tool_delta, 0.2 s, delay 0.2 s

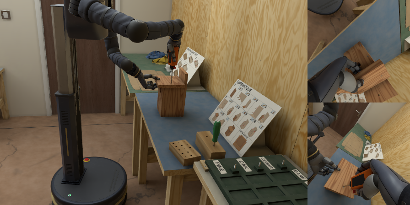R 118 357 1501, 5 100 2, -7 -2 100, 33, tips -2 20 122, 22 65 124, 6 73 124, -13 76 122, -28 88 110. L 54 515 1552, 98 1 20, 1 -100 0, 12, tips 15 -32 124, 23 -59 126, 5 -59 125, -10 -43 56, -22 -42 51. Base. Camera 723, 2 39 92, 100 -6 0

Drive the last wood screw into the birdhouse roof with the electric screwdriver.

R500497519501502502485t519538489i499488496m499490498r501494499l500501500 L498500500500500500488t502468486i496525488m500513493r500500500l500500500 B500500500
